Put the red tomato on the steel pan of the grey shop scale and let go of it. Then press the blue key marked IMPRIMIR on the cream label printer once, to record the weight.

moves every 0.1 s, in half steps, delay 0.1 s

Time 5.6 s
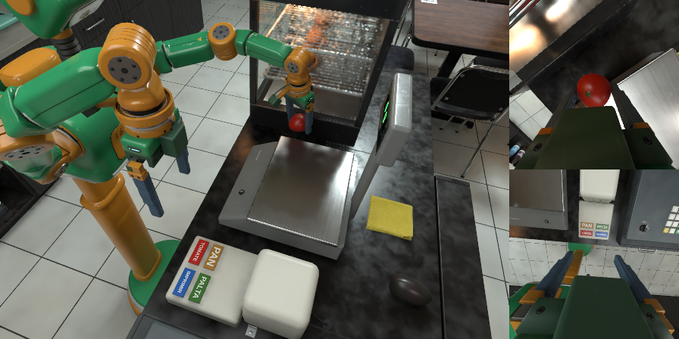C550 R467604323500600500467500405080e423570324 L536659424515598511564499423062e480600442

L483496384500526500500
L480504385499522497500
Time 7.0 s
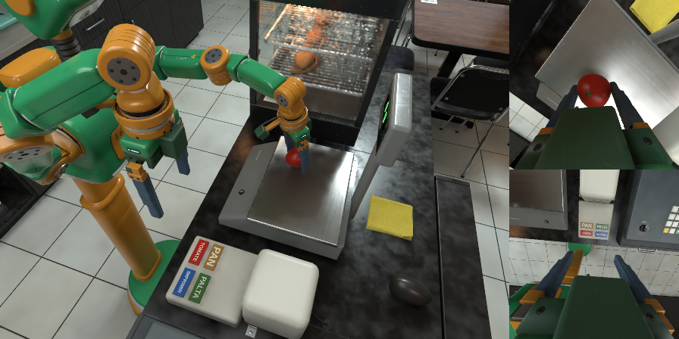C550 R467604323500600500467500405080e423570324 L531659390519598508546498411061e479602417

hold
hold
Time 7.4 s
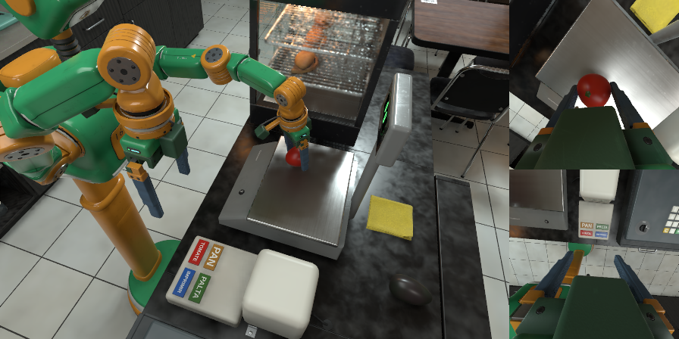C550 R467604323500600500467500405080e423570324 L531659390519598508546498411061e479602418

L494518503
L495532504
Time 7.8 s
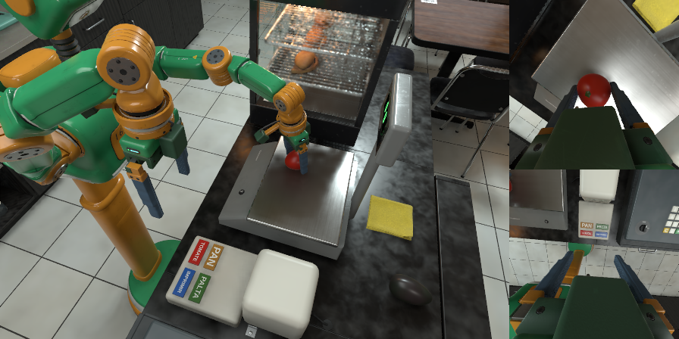C550 R467604323500600500467500405080e423570324 L531663390519598508546498411061e479604419

hold
hold
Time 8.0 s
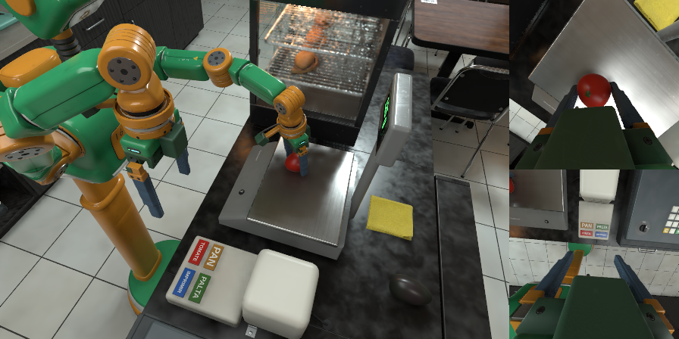C550 R467604323500600500467500405080e423570324 L531664390519598508546498411062e480605419

hold
L495502501502500501519
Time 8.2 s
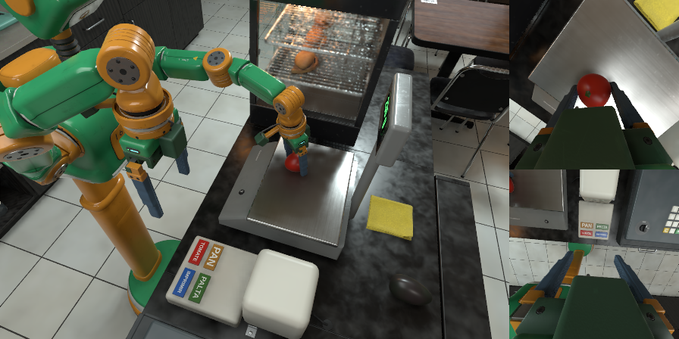C550 R467604323500600500467500405080e423570324 L531664390519598508546498411061e480605419

hold
hold
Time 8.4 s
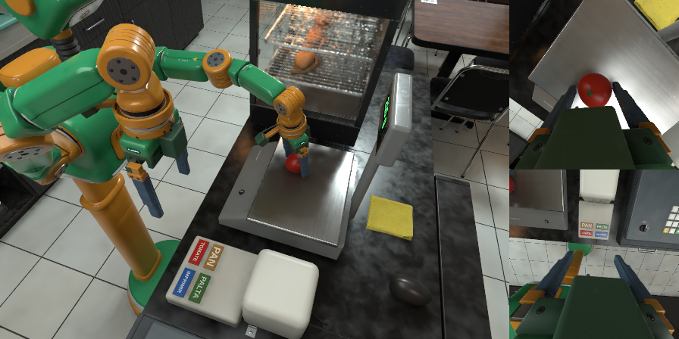C550 R467604323500600500467500405080e423570324 L531665390518598508546499411080e479605418

hold
hold
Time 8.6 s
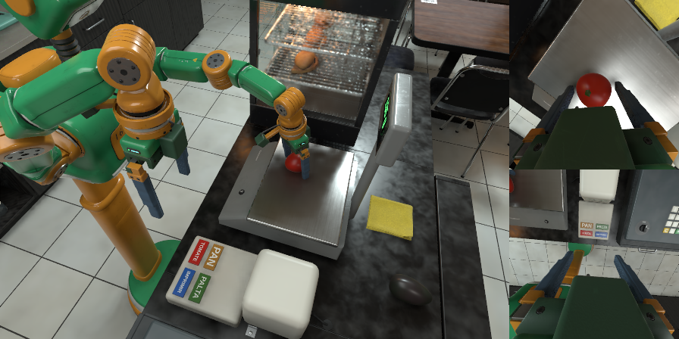C550 R467604323500600500467500405080e423570324 L531665390518598509546499411080e479605417

hold
hold
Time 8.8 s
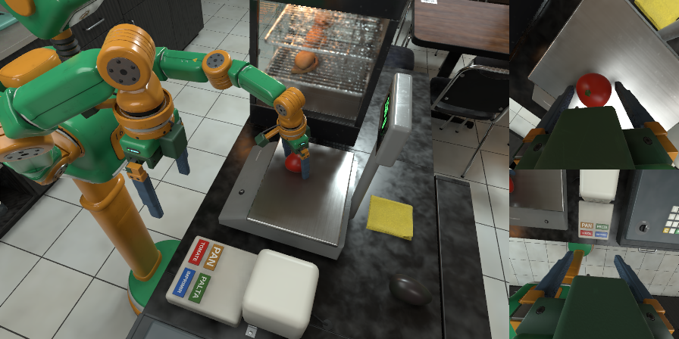C550 R467604323500600500467500405080e423570324 L531665390518598509546499411080e479605417

R498528496500500500483 L492476502
R500558491500500500467 L486452501e493466505
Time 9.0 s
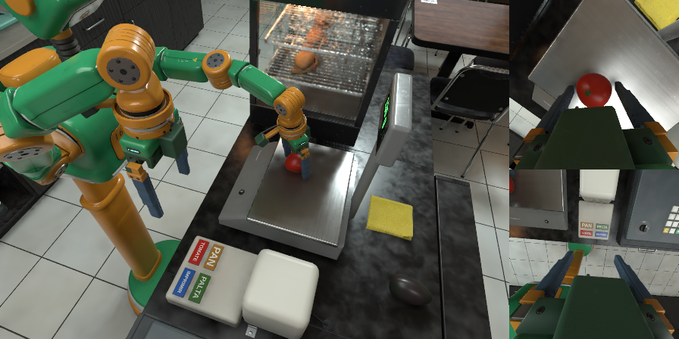C550 R467604323500600500467500405080e423570324 L531664390518598509546499411080e479605417

R499580486 L480428498
R498588483502500501477e491534451 L476416498
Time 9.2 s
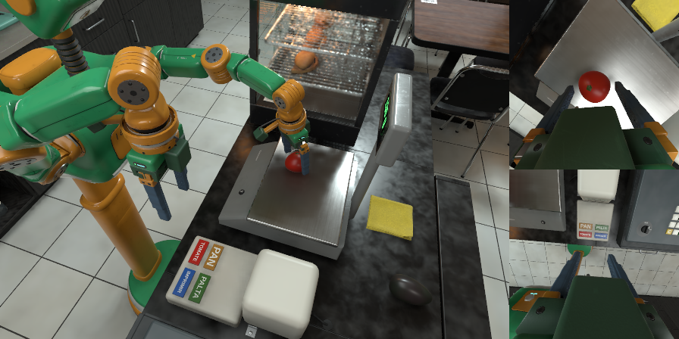C550 R468612322500600500467500405047e421571320 L530658390519598508546499411080e479602418

R496592484 L474412501
R494592487500500500484 L475414504
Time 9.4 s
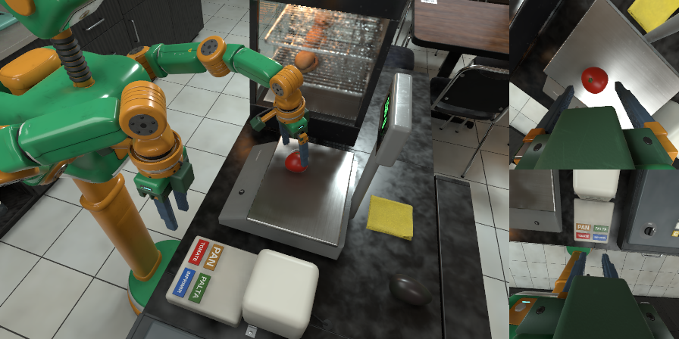C550 R468622320499600500468500405030e419574315 L528649390519598509546499411080e478597418

R488592493e491544456 L475426507
R483590493501500498486e491548456 L477440508
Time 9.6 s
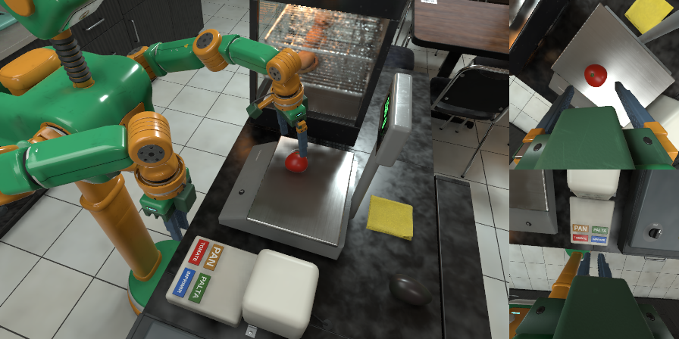C550 R467631318499600500467500405014e418578311 L526640390519598509546499411080e476593418

R481590494e490552460 L484466507
R481590494e493550468
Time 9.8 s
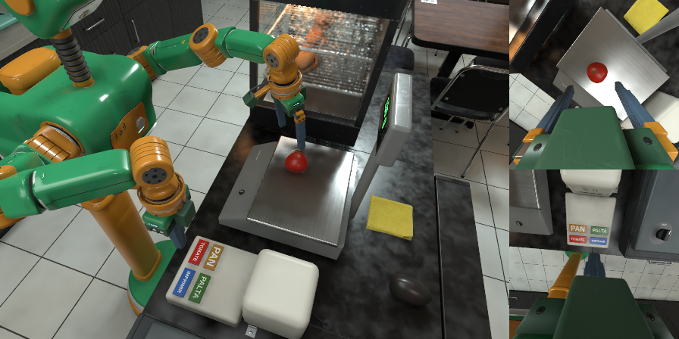C550 R466641317500600501468500405000e417583306 L524634390519598509546499411080e475590417

R482592495498500499500
R485592494 L497502505498498499500
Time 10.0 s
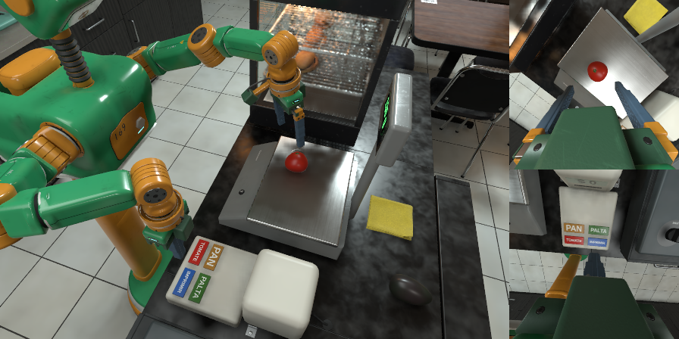C550 R464651317500600501468500405000e416588302 L524634390519598509546499411080e474589417

R484586496e497548480
R484578496
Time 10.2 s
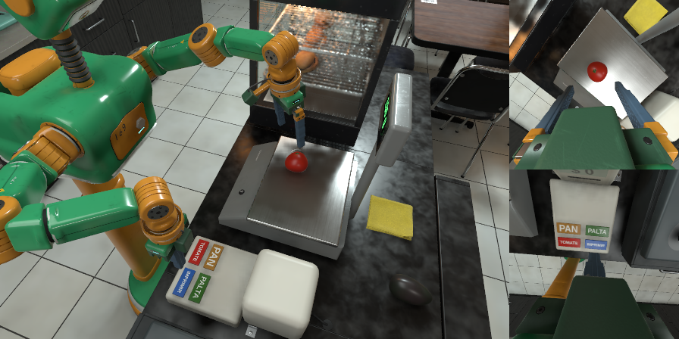C550 R463661316500600500468500405000e415592300 L524634390519598508546499411080e474589417

R486558497
R491534500
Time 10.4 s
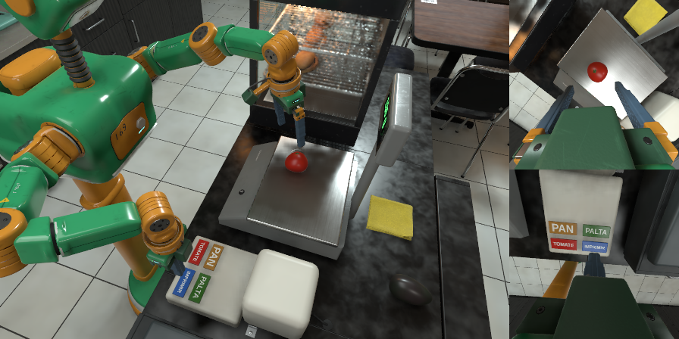C550 R461669315500600500468500405000e415597298 L524634390519598508546498411080e474589418

R495514501
hold
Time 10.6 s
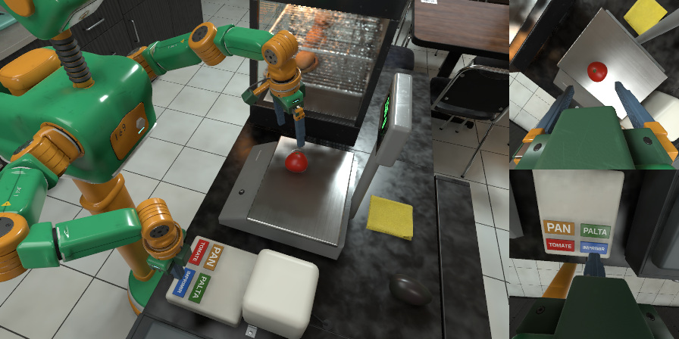C550 R461671315500600500468500405000e414599297 L524634390519598508546498411080e474589418

hold
hold
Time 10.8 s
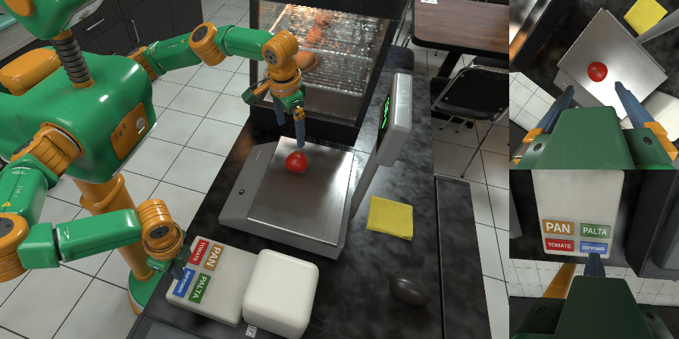C550 R460672315500600500468500405000e414599297 L524634390519598508546498411080e474589418

hold
hold
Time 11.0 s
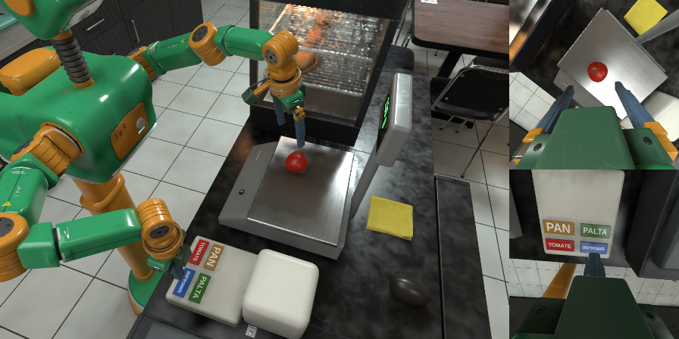C550 R460672315500600500468500405000e414599297 L524634390519598508546498411080e474589418

R498498503 L497502505
hold
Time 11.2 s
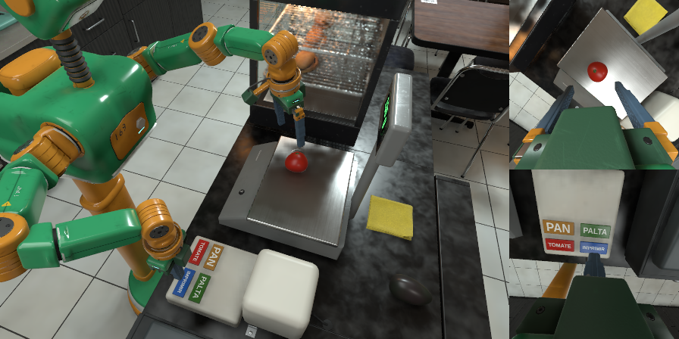C550 R460671315500600500468500405000e414599297 L524634390519598508546498411080e474589418

L497500505
hold
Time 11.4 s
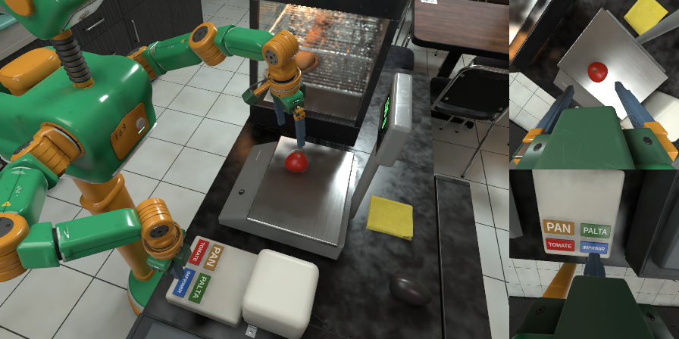C550 R460671315500600500468500405000e414599297 L524634391519598508546498411080e474589418

hold
R500524504
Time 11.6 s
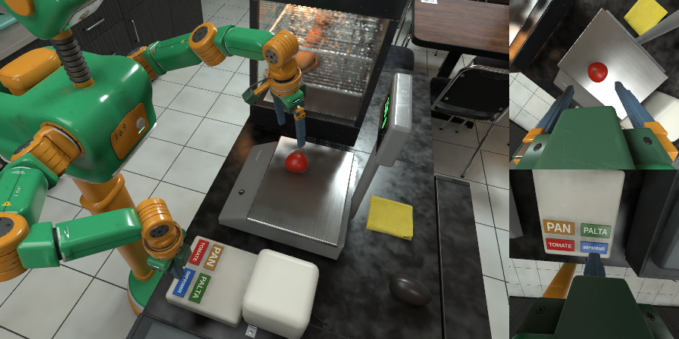C550 R460671315500600500468500405000e414599297 L524634391519598508546498411080e474589418

R502546504
R502546504
